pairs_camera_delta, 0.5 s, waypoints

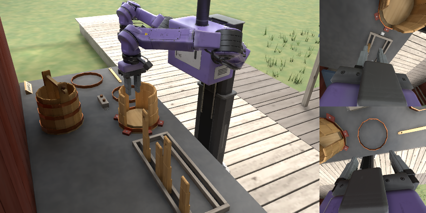R -170 -282 1489, -2 85 52, -43 -48 76, 94. L -106 -65 1104, -2 85 53, 81 -29 50, 30. Base. Camera 1595, 1 -85 -52

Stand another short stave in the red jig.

R: position x=+0 y=+0 z=+0 | L: position x=+93 y=+102 z=-162 rotation rx=+0.0 ry=+4.5 rz=+2.1 | base forward=+0 left=+0 turn_left=+0.0
